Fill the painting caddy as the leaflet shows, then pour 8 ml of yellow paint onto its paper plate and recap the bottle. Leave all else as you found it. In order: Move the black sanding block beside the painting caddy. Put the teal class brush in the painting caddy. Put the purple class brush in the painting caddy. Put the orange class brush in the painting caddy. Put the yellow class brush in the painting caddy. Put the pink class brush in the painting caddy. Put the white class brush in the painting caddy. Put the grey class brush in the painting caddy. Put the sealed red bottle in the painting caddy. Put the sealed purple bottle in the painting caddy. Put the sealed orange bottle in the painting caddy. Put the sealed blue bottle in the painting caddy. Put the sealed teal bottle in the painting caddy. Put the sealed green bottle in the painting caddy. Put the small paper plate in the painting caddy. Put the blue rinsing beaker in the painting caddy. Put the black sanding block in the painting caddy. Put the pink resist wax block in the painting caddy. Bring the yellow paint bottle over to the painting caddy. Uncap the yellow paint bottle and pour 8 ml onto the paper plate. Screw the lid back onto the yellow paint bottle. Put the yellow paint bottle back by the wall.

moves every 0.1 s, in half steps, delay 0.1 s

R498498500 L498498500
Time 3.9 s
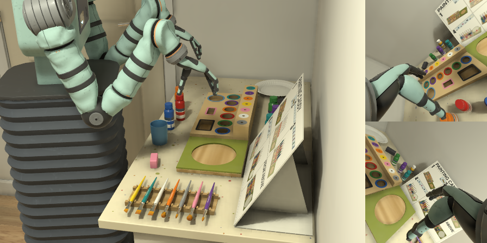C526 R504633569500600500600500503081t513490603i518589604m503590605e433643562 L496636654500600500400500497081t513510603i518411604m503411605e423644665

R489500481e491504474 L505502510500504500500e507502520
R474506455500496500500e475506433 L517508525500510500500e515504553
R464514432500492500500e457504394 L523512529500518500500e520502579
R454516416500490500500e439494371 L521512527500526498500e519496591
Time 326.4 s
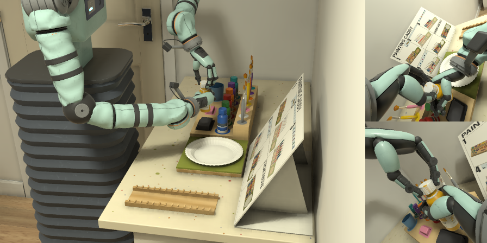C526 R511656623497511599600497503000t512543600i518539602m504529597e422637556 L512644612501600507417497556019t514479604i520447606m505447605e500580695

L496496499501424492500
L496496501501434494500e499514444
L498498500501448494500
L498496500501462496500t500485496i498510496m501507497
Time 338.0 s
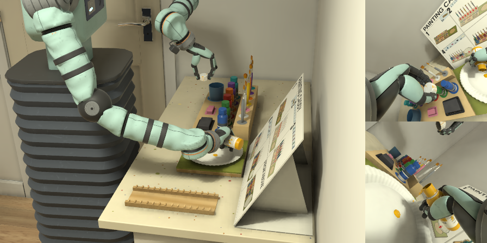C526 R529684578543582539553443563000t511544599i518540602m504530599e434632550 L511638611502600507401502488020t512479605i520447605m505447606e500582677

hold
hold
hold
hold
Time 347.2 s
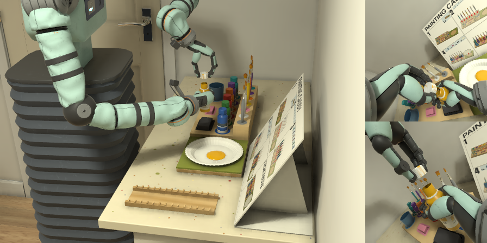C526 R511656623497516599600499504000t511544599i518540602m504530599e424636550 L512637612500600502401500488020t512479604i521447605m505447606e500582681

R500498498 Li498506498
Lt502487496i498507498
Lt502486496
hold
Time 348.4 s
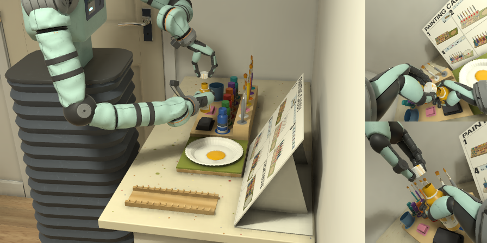C526 R511656623497516599600499504000t511544599i518540602m504530599e424636550 L512636612499600502401499488020t513478604i520446606m505447606e493599683

Li499509497e437576480
R498498500 Le460544485
hold
hold
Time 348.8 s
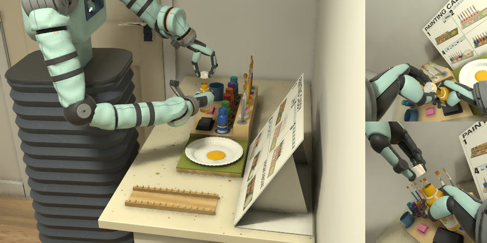C526 R511656623497516599600499504000t511544599i518540602m504530599e424636550 L512636612499600502401500488019t513478604i520446605m505447606e481614680

L498498502
hold
hold
hold
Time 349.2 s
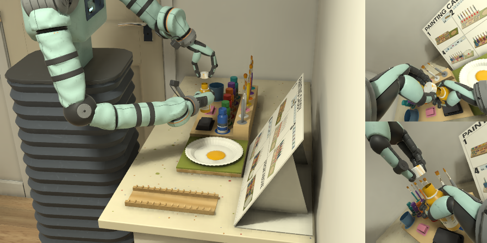C526 R511656623497516599600499504000t511544599i518540602m504530599e424636550 L512637612500600502401500488019t513478604i520446605m505447606e481615680

hold
hold
hold
hold
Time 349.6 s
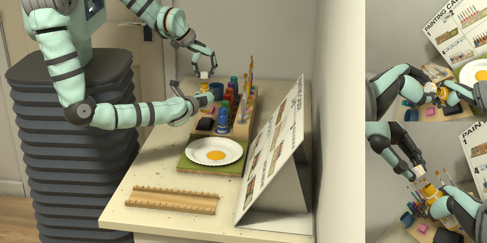C526 R511656623497516599600499504000t511544599i518540602m504530599e424636550 L512637612500600502401500488019t513478604i520446605m505447606e481615680

hold
hold
hold
L498502500
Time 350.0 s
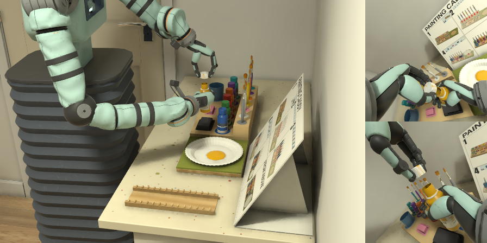C526 R511656623497516599600499504000t511544599i518540602m504530599e424636550 L512637612500600502401500488019t513478604i520446605m505447606e481615680

L496506501500500498500
L496508501
L498508500500500498500
L498510500
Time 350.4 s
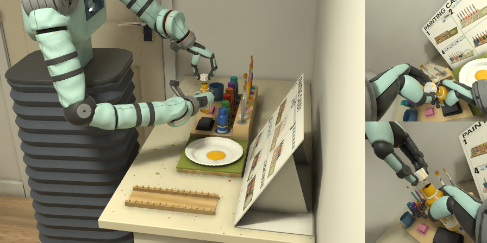C526 R511656623497516599600499504000t511544599i518540602m504530599e424636550 L512639612501600502401501488019t513478604i520446605m505447606e481615680

L498512502
L498514502
L498514500
L498514500
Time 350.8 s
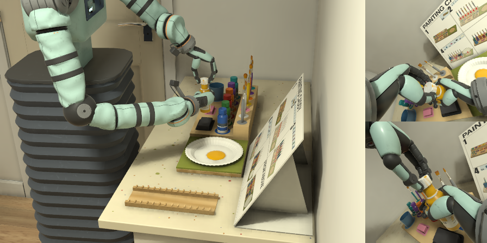C526 R511656623497516599600499504000t511544599i518540602m504530599e424636550 L512642612501600502401502488019t513478604i520446605m505447606e481615681

L498512500
hold
hold
L498498502
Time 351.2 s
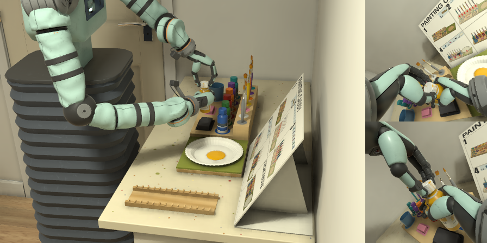C526 R511656623497516599600499504000t511544599i518540602m504530599e424636550 L512644612501600502401502488019t513478604i520446605m505447606e481615682

hold
hold
hold
hold
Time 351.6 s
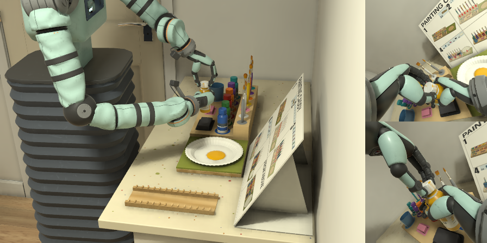C526 R511656623496516599600499504000t511544599i518540602m504530599e424636550 L512644612501600502401502488019t513479604i520446605m505447606e481615682

hold
L498498500500508500500
L498498500500518500500
L498498500500530498500
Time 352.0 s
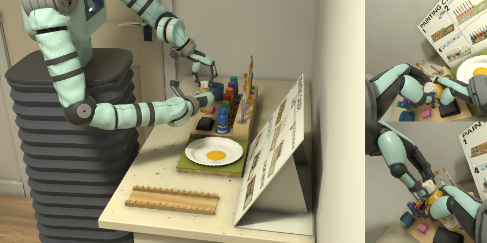C526 R511656623497515599600499504000t511544599i518540602m504530599e424636550 L512644612502600502400502492019t513478604i520446605m505447606e481614682

L498498502500542498500
L496498502500558500500e533452554
L496498501500570500500
L498498500500580500500
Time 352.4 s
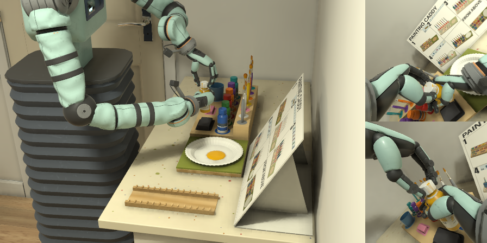C526 R511656623497515599600499504000t511544599i518540602m504530599e424636550 L512644612503600501404503529019t514478604i520446605m505447606e487607691

L496498502502588500500
L496498502502592500500
L496498501500592500500t501484496m499508496e521434538
L496500501500590500500
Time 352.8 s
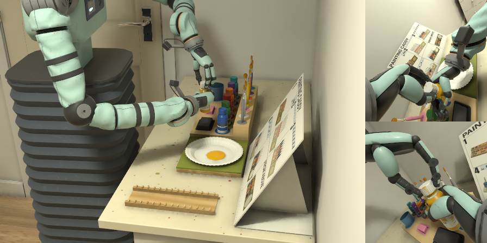C526 R511656623497515599600499503000t511544599i518540602m504530599e423636550 L511645612505600501443502582019t514478604i520446605m505447606e492595703

L496500501500590502500
L498498502500590502500
L500498502500588500500
L500498500500588498500
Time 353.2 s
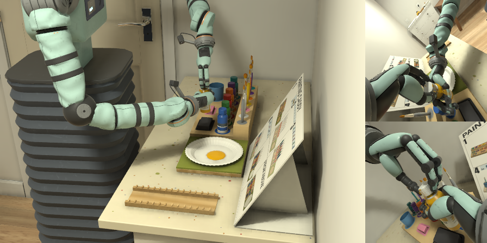C526 R511656623497515599600499503000t511544599i518540602m504530599e423636551 L511645612505600498507501600019t514478604i520446605m504447605e497580704

L498496500500590500500
L496496501502592500500
L496498501502592500500
L498498498502590500500t499485495m501508497
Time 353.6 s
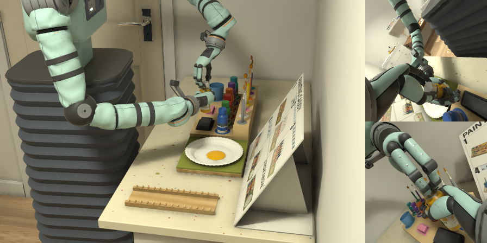C526 R511656623497516599600499504000t511544599i518540602m504530599e424636550 L511645612504600495569501573019t515478604i520446605m504447605e499583695

L498498498502588498500
L496498501502588498500
L498498502504590498500
L498498502503590496500
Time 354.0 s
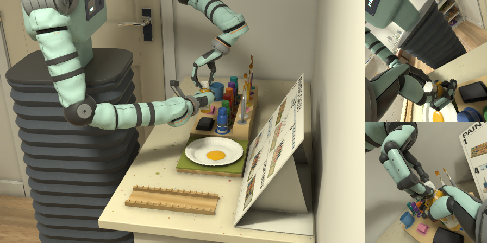C526 R511656623497516599600499504000t511544599i518540602m504530599e424636550 L511645612501600494599500513019t514478604i520446605m506447605e500583678

L498498502503588496500
L498496502504588498500
L498496502504586498500
L498498502501578496500e491490461
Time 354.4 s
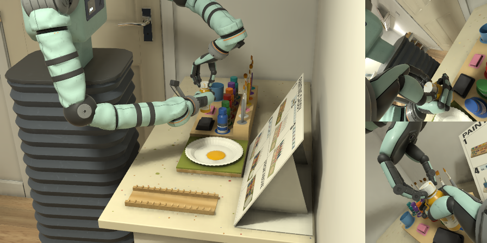C526 R511656623496516599600499504000t511544599i518540602m504530599e424636550 L511645612498600495585499447019t514478604i520446605m506447605e497581661

L500498502501568496500
L501496504502554498500t499485496
L498496502502540498500
L498498502500526498500
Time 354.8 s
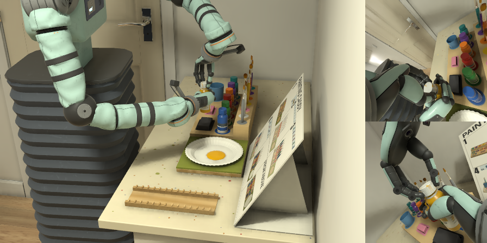C526 R511656623496516599600499504000t511544599i518540602m504530599e424635550 L511645612498600497551498414019t513478604i520446605m506447606e495580655

L498498502500514500500
L498496502500506500500
hold
hold
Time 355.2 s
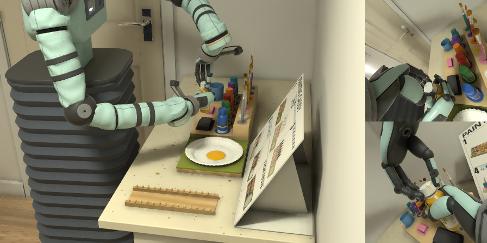C526 R511656623497516599600499504000t511544599i518540602m504530599e424636550 L511645612498600497542498409019t514479604i520446605m506447605e495580655

hold
hold
hold
hold
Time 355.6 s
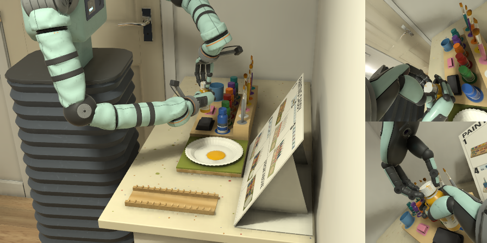C526 R511656623497516599600499504000t511544599i518540602m504530599e424636550 L511645612498600497543498410019t514479604i520446605m506447605e495580655

Li499508498m499507497
Lt499493499i499504499m500503499
Lt500501500i499500500m501500500
Li500499500m501499500
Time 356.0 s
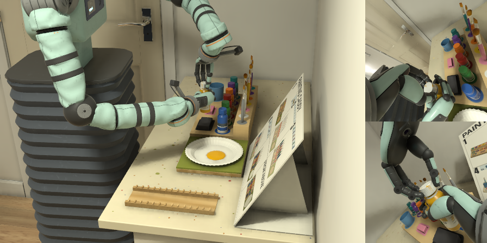C526 R511656623496516599600499504000t511544599i518540602m504530599e424636550 L511645612498600497543498410020t514479604i520446606m505447606e495580655

Lt500501500i500498500m500498500
Lt500502500i500498500m500498500
Lt500503500i500497500m500497500
Lt499508500i500491500m500488499
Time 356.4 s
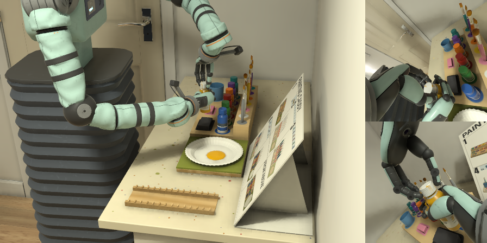C526 R511656623496516599600499504000t511544599i518540602m504530599e424636550 L511645612498600497543498410025t514481604i520444606m506444606e495580655

Lt499512500i500486500m500484499
Lt499509500m500488500
Lt500504500
Lt500501500
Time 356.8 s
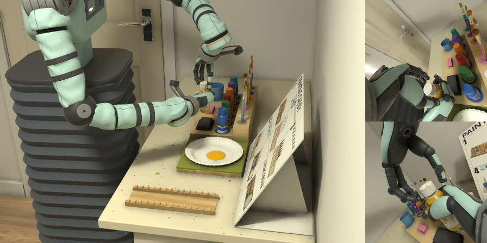C526 R511656623497516599600499504000t511544599i518540602m504530599e424636550 L511645612498600497543498410049t513492604i520430606m506430605e495580655

hold
L498488502
L498474502
L498466502
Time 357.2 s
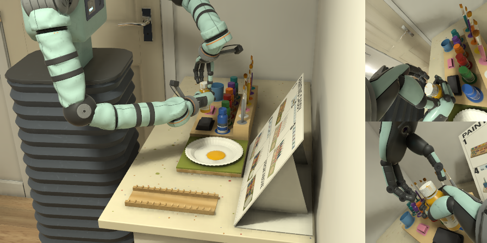C526 R511656623497516599600499504000t511544599i518540602m504530599e424636550 L511643612498600497543498410050t513492604i520429606m506429606e495580656

L496468502
L496476502
hold
hold
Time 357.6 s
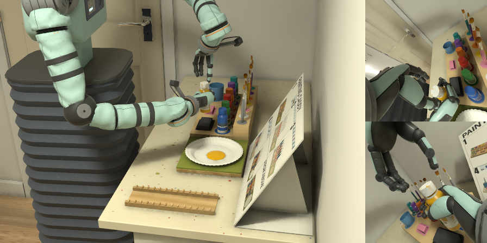C526 R511656623497516599600499504000t511544599i518540602m504530599e424636550 L511638612498600497543498410051t513492604i520429606m506429606e497575657

hold
hold
L498496502e498514500
Le496522502
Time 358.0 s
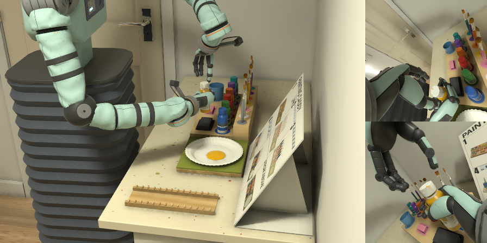C526 R511656623497516599600499504000t511544599i518540602m504530599e424636550 L511638612498600497543498410051t513492604i520429606m506429606e497575657

hold
hold
L498498502502494498500t500497500i500501500m500503500
L498498502502488498500t500496500i500504500m500504500
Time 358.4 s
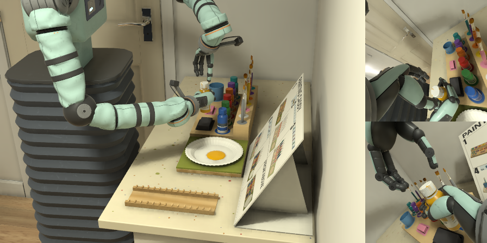C526 R511656623497516599600499504000t511544599i518540602m504530599e424636550 L511638612498600497543498410050t513492604i520429606m506429606e497577657

L498496500500486498500
L498496502500484498500t500496500i500501500m500502499e502492500
L496498502499474496500t500499500i500501500
L496498502499460496500
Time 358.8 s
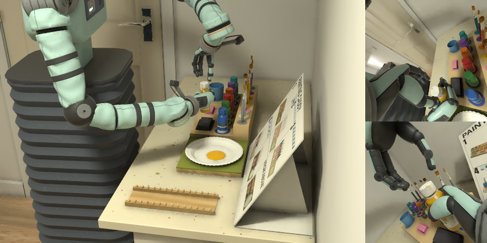C526 R511656623497516599600499504000t511544599i518540602m504530599e424636550 L511638612500600498554498416043t513488604i520432606m506433605e497576657

L498498502500444498500
L498496502500430498500
L498496502498422500500
Rt507523484i498482489m500497498 L498496502496416502500
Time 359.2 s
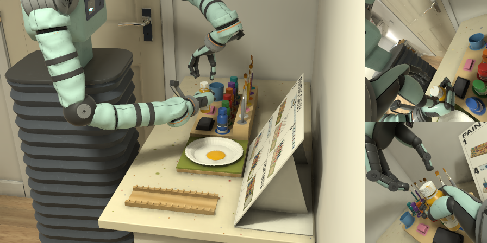C526 R511656622497516599600499504000t511544599i518540602m504530599e424636550 L511638612504600498586496449042t513488604i520433606m506433605e498576660

L498498502496412502500
L498498502496410501500
L496498502496410501500
L496496502494412503500
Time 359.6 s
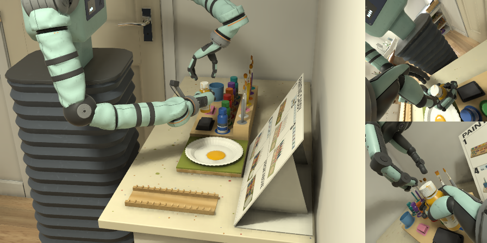C526 R511656623497516599600499504000t511544599i518540602m504530599e424636550 L511638612504600499599496514042t513488604i520433606m506433605e500578673

L498496502494412503500
L498498502496410502500
L498498500496410502500
L498496500494412501500
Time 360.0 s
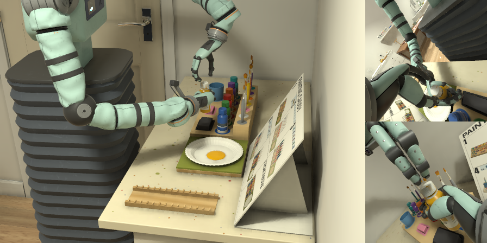C526 R511656623497516599600499504000t511544599i518540602m504530599e424636550 L511638612503600499567498574042t513488604i520433606m506433605e500581691

L496498502496412501500
L496498502496412501500
L496498501496412501500
L494498499496412501500e491508521
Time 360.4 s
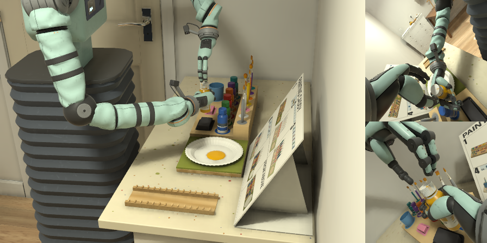C526 R511656623497516599600499504000t511544599i518540602m504530599e424636550 L512638613503600499506500600042t513488604i520433606m506433605e498578704

L494498499496416501500
L498496498496420499500
L500494498496430499500
L500494498498444498500
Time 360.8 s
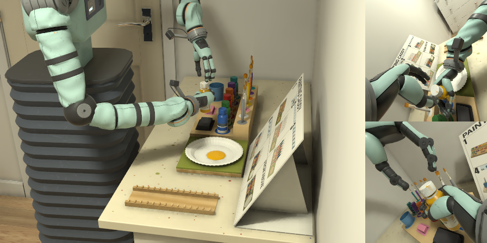C526 R511656623497516599600499504000t511544599i518540602m504530599e424636550 L511638612502600498447503584042t513488604i520433606m506433605e496583707

L498498500500464498500
L498498500500478498500
L498496500500486498500
L498498500500488498500
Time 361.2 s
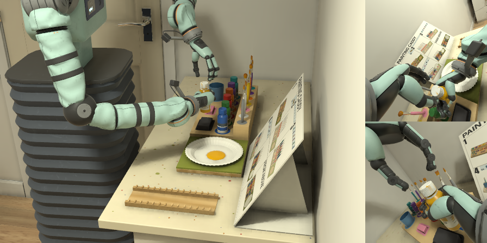C526 R511656623497516599600499504000t511544599i518540602m504530599e424636550 L511638612503600498427504568042t513488604i520433606m506433605e495589704

L496498501500488500500
L496498501500490500500
hold
hold
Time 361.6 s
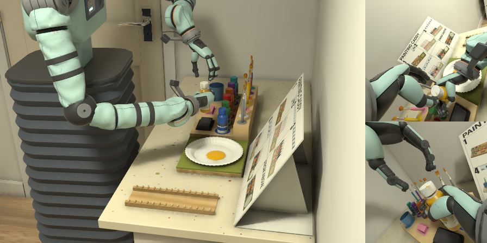C526 R511656623497516599600499504000t511544599i518540602m504530599e424636550 L511638612503600497422504562042t513488604i520433606m506433605e494590703

hold
L498510498
L498522498
L498528498
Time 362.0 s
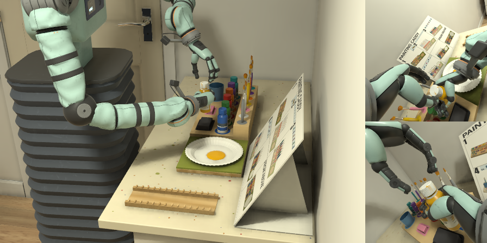C526 R511656623497516599600499504000t511544599i518540602m504530599e424636550 L511640612503600498422504562042t513488604i520433606m506433605e494591702

L500526498500498500500
L498514498
L498502500
hold
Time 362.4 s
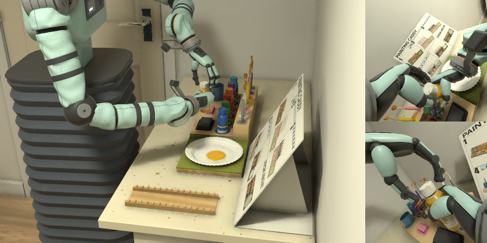C526 R511656623497516599600499504000t511544599i518540602m504530599e424636550 L511645612503600498421504561042t513488604i520433606m506433605e493594702

Lt500498500i500503500m500502501
Lt500495500i500505500m500504501
Li500505500m500505500
Lt500496500i500506500m500506500
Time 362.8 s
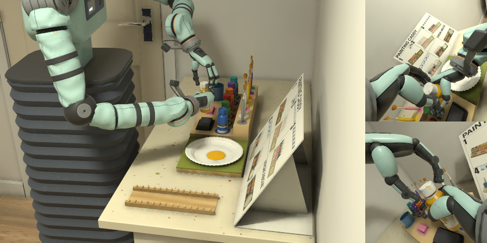C526 R511656623497516599600499504000t511544599i518540602m504530599e424636550 L511645612503600498421504561037t513485604i520436606m506436606e493594702

Lt500496500i500506500m500506500
Lt500496500i500506500m500505500
Lt500496500i500507500m500506500
Lt500496500i500507500m500506500
